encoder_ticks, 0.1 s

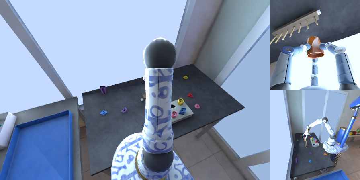R joints 21 30 -17 99 28 40 -87, 531 -270 209, 31 -2 -95, 80 54 26, 31, tips 0 -24 145, 20 11 145, -20 12 145. Torso joints 581. Base. Camera 10 115 802, 59 -30 -75, -45 -89 0
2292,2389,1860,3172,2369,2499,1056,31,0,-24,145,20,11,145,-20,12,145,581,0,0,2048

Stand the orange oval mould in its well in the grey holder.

2343,2294,1886,3291,2364,2499,933,16,0,-13,141,7,4,139,-6,4,138,581,0,0,2048
